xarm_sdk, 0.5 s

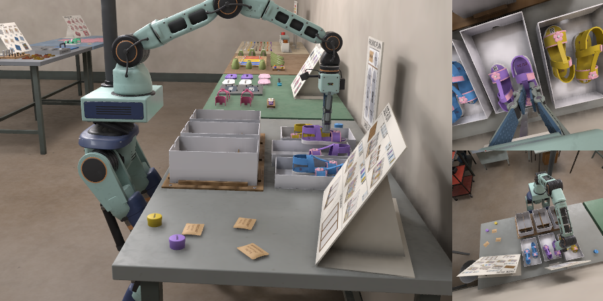R 689 -4 99, 0 0 -100, 0 100 0, 10. Base. Camera 488 -1725 524, -8 95 -29, 100 8 0
arm.set_servo_cartesian([689.1, -4.5, 98.8, 179.9, 0.2, 180.0])
arm.set_gripper_position(64)
base.move(0.0, 0.0, 0.0)

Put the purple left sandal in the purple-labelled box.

arm.set_servo_cartesian([605.3, 37.1, 165.7, 179.8, 0.0, 180.0])
arm.set_gripper_position(0)
base.move(0.0, 0.1, 0.0)
